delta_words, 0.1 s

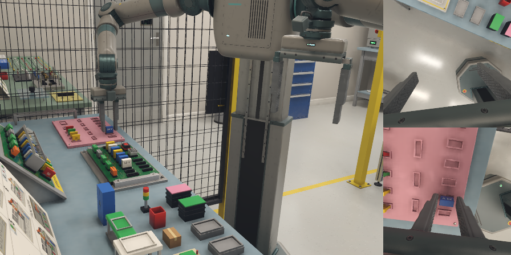R -312 476 1441, 1 100 0, 88 -1 48, 39. L 264 216 820, 0 100 0, -86 0 52, 128. Base. Camera 514, 1 30 95, 100 -4 0

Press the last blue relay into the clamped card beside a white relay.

R down 3 tipaway 0 L right 0 tipaway 0 B500500500
